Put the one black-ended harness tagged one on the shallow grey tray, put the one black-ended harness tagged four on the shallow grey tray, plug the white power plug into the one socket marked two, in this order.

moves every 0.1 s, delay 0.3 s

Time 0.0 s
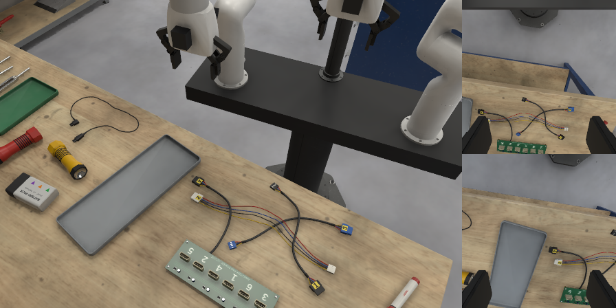C551 R481631419500600500592500461089e462585522 L561612419500600500592500460089e657574456

hold
Re511494504
Re528486508
Re539482509
R500500500e540484507
Re537487504
Re534490502
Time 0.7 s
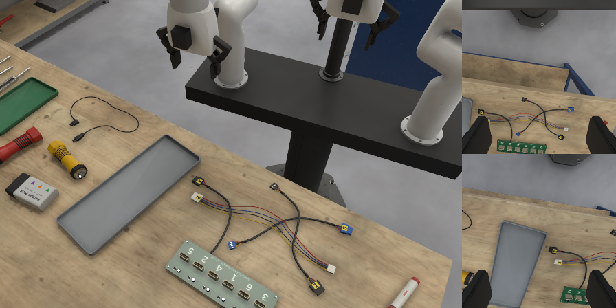C551 R481631419500600500592500461089e467582524 L561612419500600500592500460089e657574455

R500501500e531493500
Re528494499
Re526496499
Re524497498
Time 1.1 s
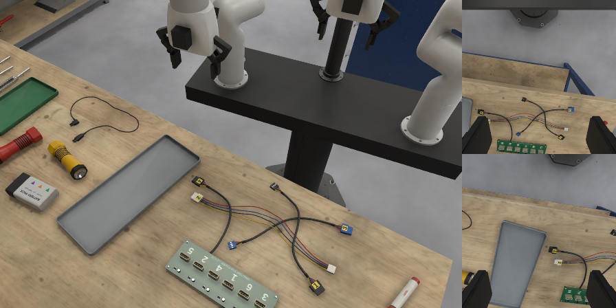C551 R481631419500600500592500461089e483577526 L561612419500600500592500460089e657574455

Re522498497
Re521498497
R500500499500500500460e519499496 L500500500500500500460
R503503496500500500460e511499495 L502501497501498500460
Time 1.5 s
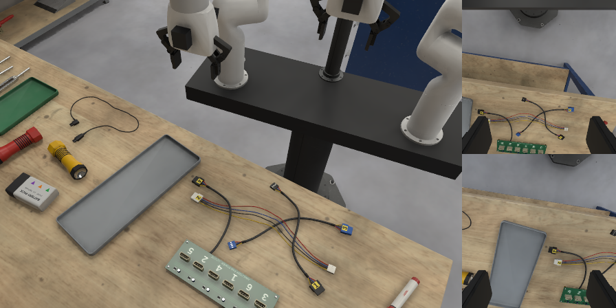C551 R481631419500600500592500461089e494575525 L561612419500600500592500460089e657574455

R507507492500500500460 L505503494501496501460
R514512485500500500460 L510505488503492501468
R521517478500499500460 L513505485504489501500
R527522471500499500473 L517508478505485501500
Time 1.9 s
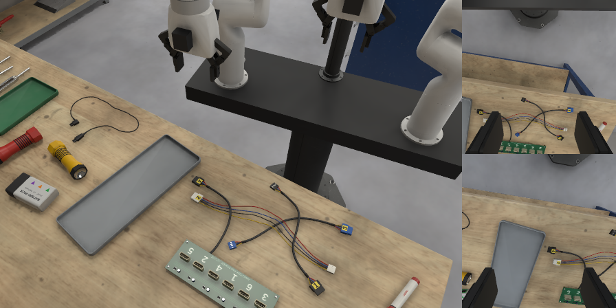C551 R482632418500600500592500461072e502574523 L561612418500600501593500462061e657574455

R531525467500499500500 L520510476506483502500
R532526465500499501500 L522511473507482502500
R534528464500498500500 L523511472507482502500
R533527465499498500500 L521511474506482502500
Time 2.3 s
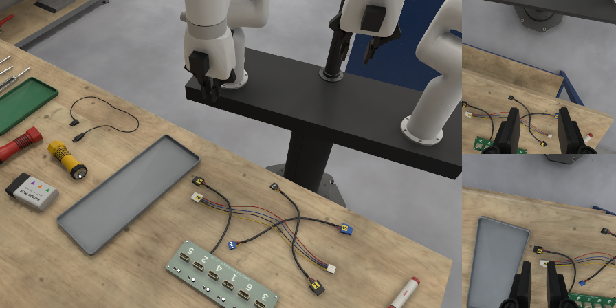C551 R491640408500600500592500462016e501574516 L567615411498600506598503479039e659574456

R532527465 L521510474506482502500
R534527465499499500500 L522511474507482502500
R532527464499499500500 L522510473506481502500
R533527464499498500500 L522511473506481501500
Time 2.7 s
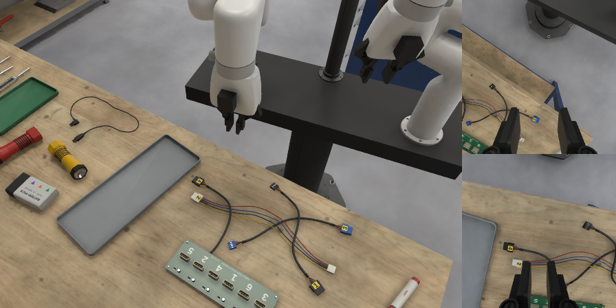C551 R505651393500600501593500464016e501575500 L576620400492599515600507506039e661575458

R533527464 L521511473506482501500
R533527464499499500500 L522511473507482502500
R533528465499498500500 L521511473507482502500
R532527465 L522510473506482502500
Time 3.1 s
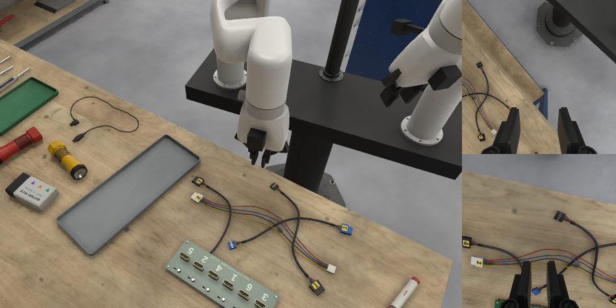C551 R519663378500600501594500465016e503581484 L586624388485597521594507534039e661575457

R530526466 L521511474506482502500
R525521473499499500500 L522510473506481501500
R519515480 L519510475506483501500
R511509486 L515507480505487501500
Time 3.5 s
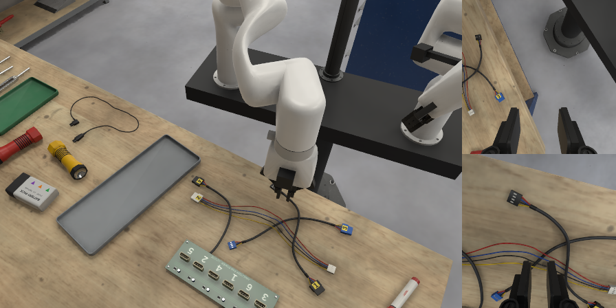C551 R533674363500600501594500467016e507592467 L595629377476594525581505558039e660574455

R508506491 L511505486503491501500
R504503495 L507504491502494501500
R501501498500500500500 L505503494501495501500
hold
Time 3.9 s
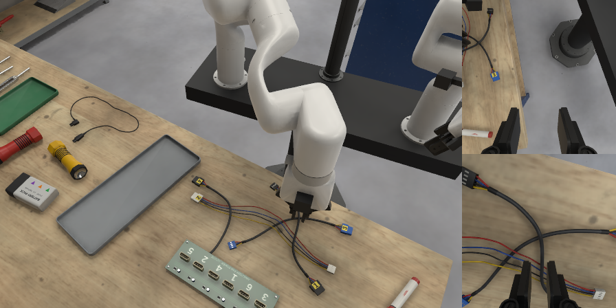C551 R540680355500600500595500468016e511602457 L602632367469591527566501575039e657574451

L500500500
hold
hold
R499507500500498500500
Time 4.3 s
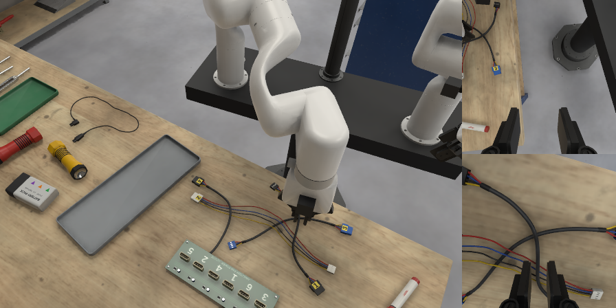C551 R541681354500600500595500468016e511604456 L604633365466590526562500579039e657574450

R499515500500497500500
R499522501500497500500
R500521500500497500500
R500516500
R500512500
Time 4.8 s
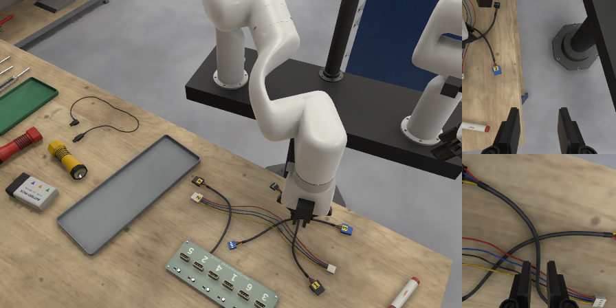C551 R540685354500600500596500471016e511605456 L604633365467591526562500578039e657574450

R500506500
hold
hold
R500501500500500500484
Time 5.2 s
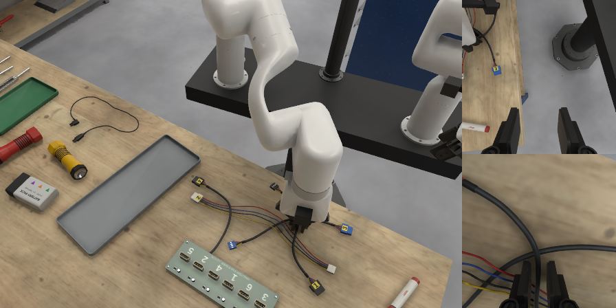C551 R541691354500600500596500473016e511606454 L604633365467591526562500578039e657574450

R500501500
hold
hold
hold
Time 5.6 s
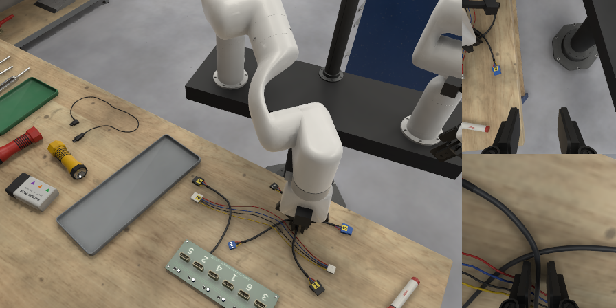C551 R541691354500600500596500473012e511606454 L604633365467591526562500578039e657574450

hold
hold
hold
R501491498
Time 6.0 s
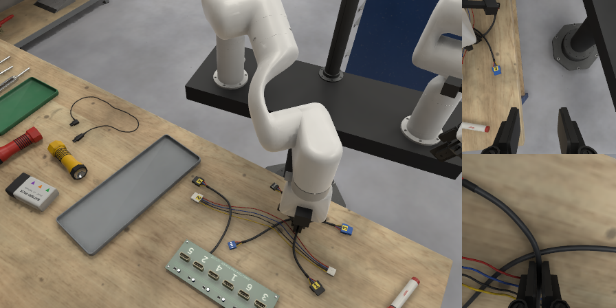C551 R540691354500600500596500473005e511606454 L604633365467591526562500578039e657574450

R501479496
R502466491498500500500
R502460488497500499500
R504458484495500498500
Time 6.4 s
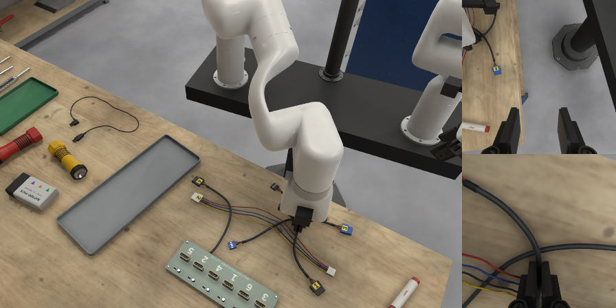C551 R541689354500600500596500473005e511606454 L604633365467591526562500578039e657574450

R504458482492500498500
R504458485491500498500
R503459490491500498500
R501464494492500498500
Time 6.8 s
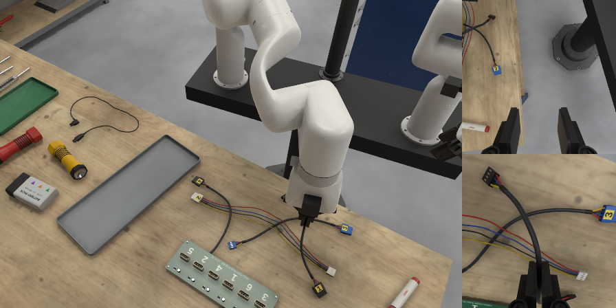C551 R542672348502600494596496473005e511606455 L604633365467591526562500578039e657574450

R500475498495500499500
R500489500
R501496500
R500500500
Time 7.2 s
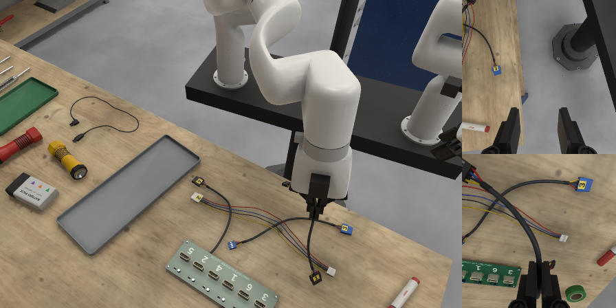C551 R543657344504598482596491474005e511602458 L604633365467591526562500578039e657574450

hold
hold
hold
hold
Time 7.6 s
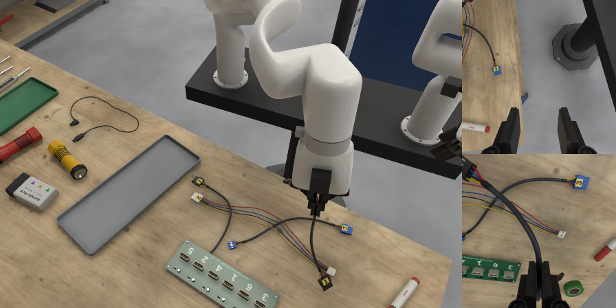C551 R543655345504598481596491474005e511601459 L604633365467591526562500578039e657574450

hold
hold
hold
hold
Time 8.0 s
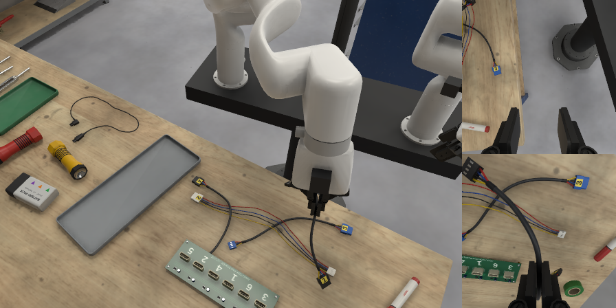C551 R543655345504598481596491474005e511601459 L604633365467591526562500578039e657574450

hold
R490499503501502500500
R477498506501505500500
R461497509502509499500
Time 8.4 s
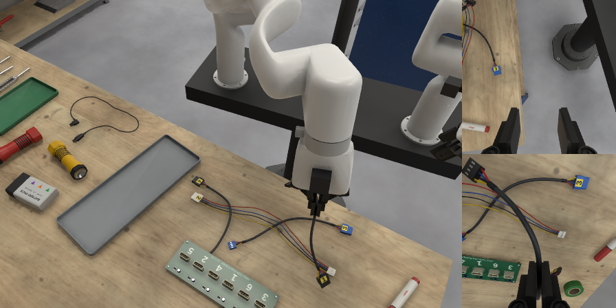C551 R543655345504598481596491474005e511601459 L604633365467591526562500578039e657574450

R453496513503511499500e487482516
R447497515503512499500
R446495515503512499500
R444497515503513500500
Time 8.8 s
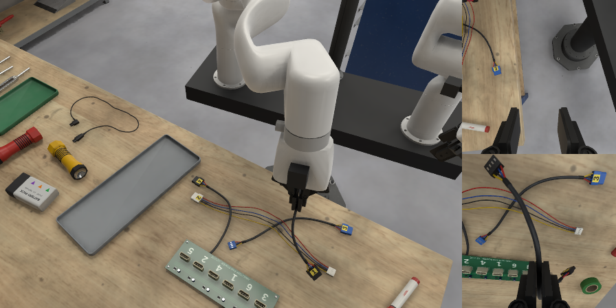C551 R532654348503599483593491465005e507597462 L604633365467591526562500578039e657574450

R446498515503513500500
R447498515503512500500
R445499515504512499500
R445501515503512499500
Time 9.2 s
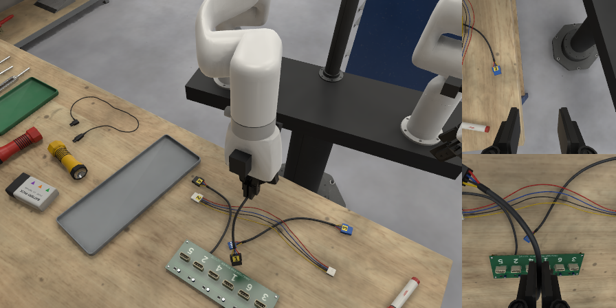C551 R509653354501599487585492448005e501590469 L604633365467591526562500578039e657574450

R446501515503512499500
R446501515503513500500
R445503514503513500500
R448505514503512499500
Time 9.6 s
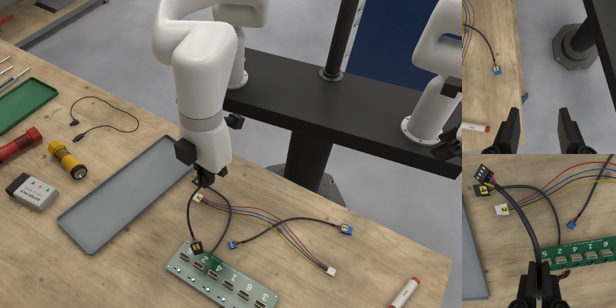C551 R486653361500600491574494433005e496587472 L604633365467591526562500578039e657574450

R448505514503512499500
R447505515503512500500
R447506515503512500500
R451508513503511500500
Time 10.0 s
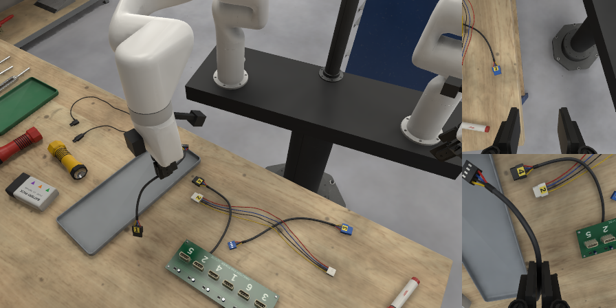C551 R463654367500600495561496421005e491587474 L604633365467591526562500578039e657574450

R458512511502509500500e490508493
R476520508502506500500
R494526507
R507531508
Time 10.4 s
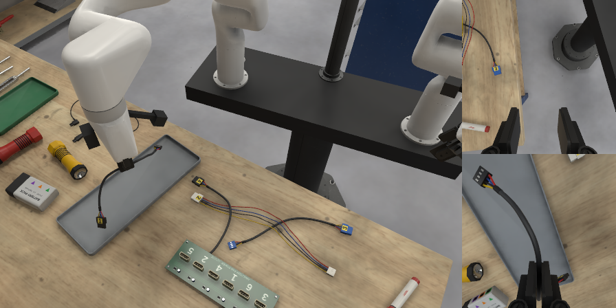C551 R442657373500600499547499412005e485590472 L604633365467591526562500578039e657574450

R511531511
R511531512499500500500
R510532511
R508533510
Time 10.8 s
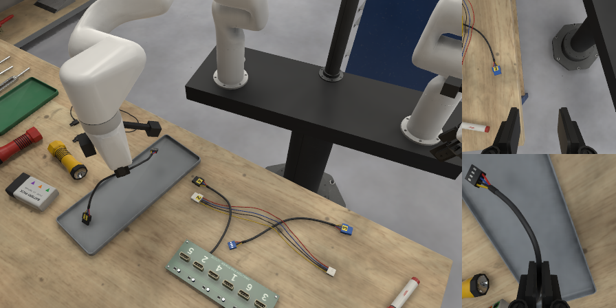C551 R439668377500600501543501410005e484590471 L604633365467591526562500578039e657574450

R507531507
R505527505
R503523504500500500510
R501513502
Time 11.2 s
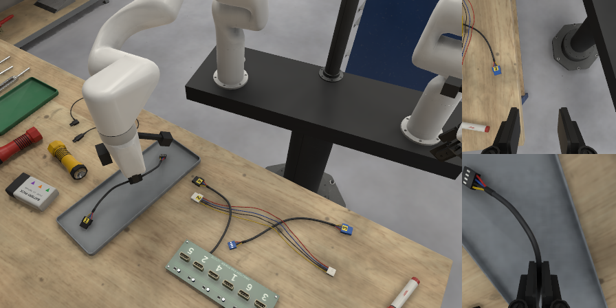C551 R443682381500600500543500410005e485588474 L604633365467591526562500578039e657574450

hold
hold
hold
hold
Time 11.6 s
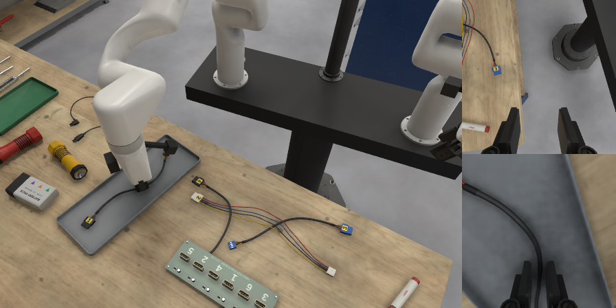C551 R444689382500600500543500410015e485589473 L604633365467591526562500578039e657574450

R500489500
R502477499500499500506
R510468492499496500500
R522473486500492500500
R535485479501487500500
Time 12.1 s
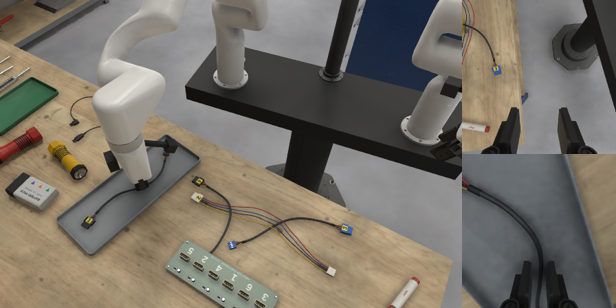C551 R444687382500600500543500410015e485589473 L604633365467591526562500578039e657574450

R542495475500485500500
R545504474501483500500
R544504473500483500500e511511483
R544502472500484500500
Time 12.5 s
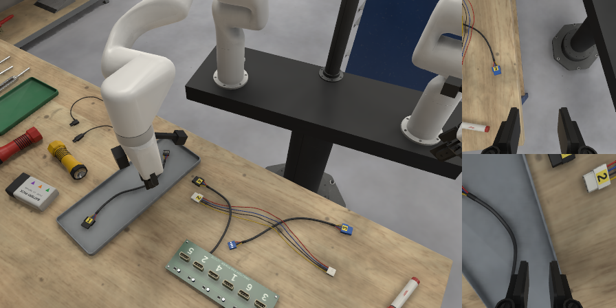C551 R455677375500600500556500417021e487587474 L604633365467591526562500578039e657574450

R545504474500484500500
R544504474500483500500
R544503473500483500500
R541502475500485500500
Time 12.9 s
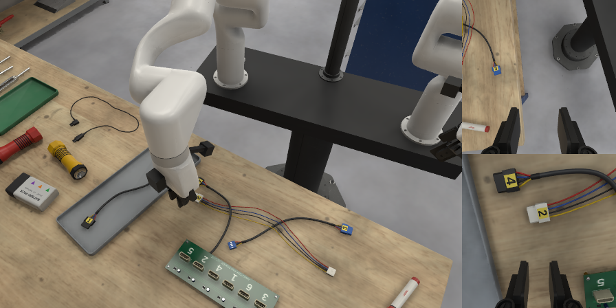C551 R474679364500600500574500433021e491592467 L604633365467591526562500578039e657574450

R535503479500487500500
R524501485499491500500
R515501491499495500500
R506500496499498500500
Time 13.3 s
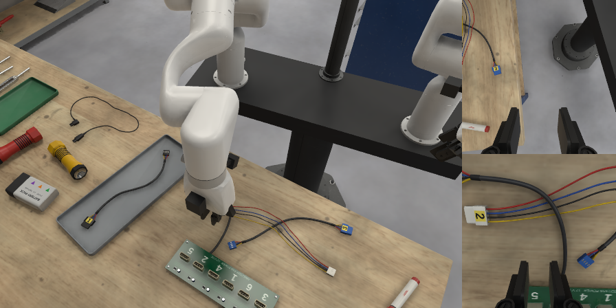C551 R491680353500600501588500452021e495599459 L604633365467591526562500578039e657574450

R502501499500499500500
hold
hold
R500499500
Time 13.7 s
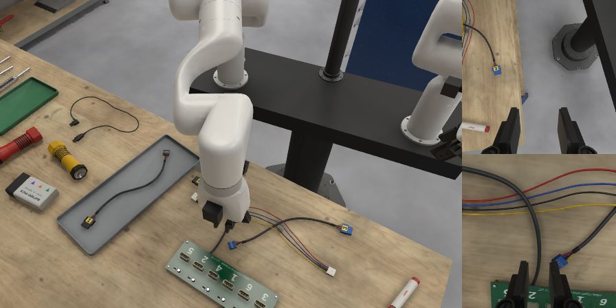C551 R497680350500600500591500458021e497603456 L604633365467591526562500578039e657574450

hold
hold
R500499499
hold
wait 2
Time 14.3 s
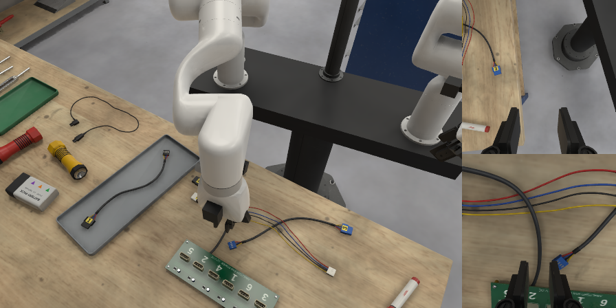C551 R497680350500600500591500458021e497603456 L604633365467591526562500578039e657574450

R501509502500499500500
R501517503500498500500
R501523504500498500500
R500522503500498500500
R501518502
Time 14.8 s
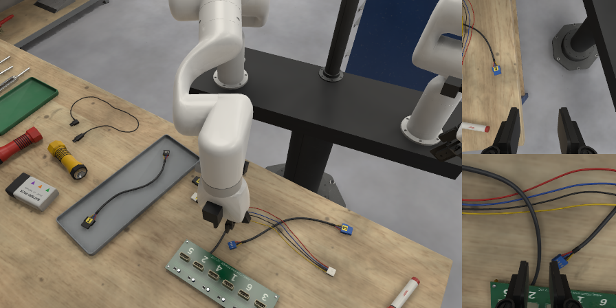C551 R497681350500600500591500459021e497603456 L604633365467591526562500578039e657574450

R501515501
R500507500
hold
hold
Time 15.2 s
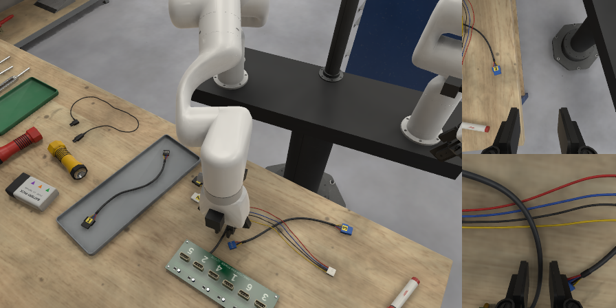C551 R497690351500600501592500461021e496604455 L604633365467591526562500578039e657574450

R500503501500500500490
R500503501500500500490
R500503501501500500490
R500503501501500500489
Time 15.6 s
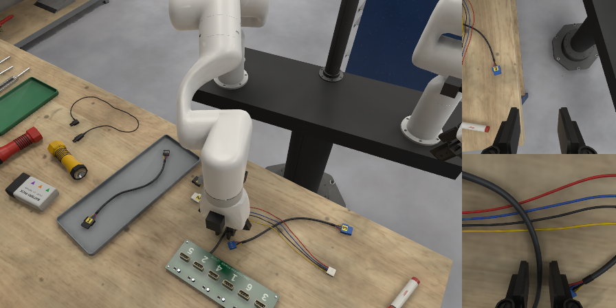C551 R498691351500600500592500461021e496604455 L604633365467591526562500578039e657574450

R500502501500500500500
R499502501
hold
hold
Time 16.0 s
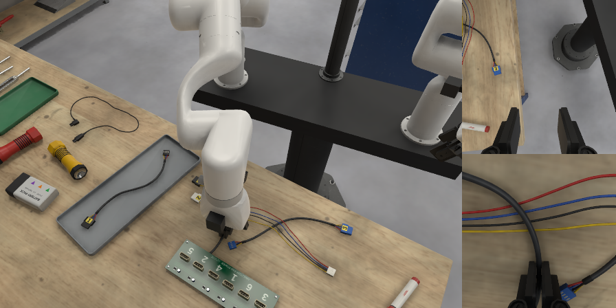C551 R498692351500600500592500461005e496604455 L604633365467591526562500578039e657574450

R502492507
R504481515
R508470524
R510468532
R505465532
